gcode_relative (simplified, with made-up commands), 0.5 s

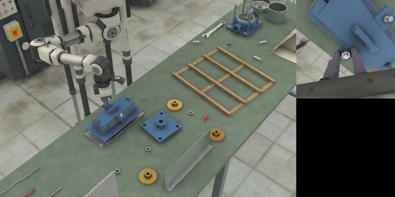R 594 -205 109, 0 -1 -100, 97 -26 0, 26. Base. Camera 1686 -618 1280, -61 36 -71, 52 85 -2

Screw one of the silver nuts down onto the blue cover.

G91 G1 X-0.2 Y0.1 Z0.6 A0.1 B0.2 C62.1 S25.9
